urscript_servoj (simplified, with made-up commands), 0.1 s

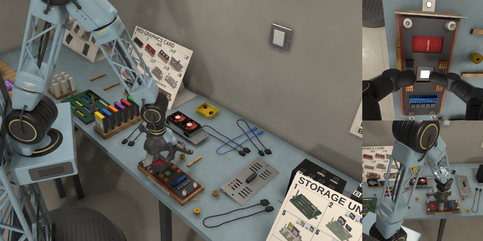R joints 23 18 4 138 6 21 -52, 475 -129 57, 7 3 -100, 88 46 8, 20, tips 0 -23 158, 30 122 159, 0 20 160, -30 119 162. Torso joints 434. Base. Camera 275 -1038 983, 23 76 -61, 96 -28 0
servoj([0.3954, 0.3091, 0.0668, 2.4172, 0.0987, 0.3584, -0.9038])
rq_move(221)
set_thumb([0.000, -0.023, 0.158])
set_index([0.030, 0.122, 0.159])
set_middle([0.000, 0.020, 0.160])
set_ring([-0.030, 0.119, 0.162])
set_torso([0.434])
set_base([0.000, 0.000, 0.0000])

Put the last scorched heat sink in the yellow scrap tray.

servoj([0.4255, 0.2905, 0.0736, 2.4614, 0.1063, 0.3386, -0.9343])
rq_move(220)
set_index([0.030, 0.124, 0.157])
set_middle([0.000, 0.021, 0.160])
set_ring([-0.030, 0.124, 0.158])
set_base([0.000, 0.000, -0.0001])
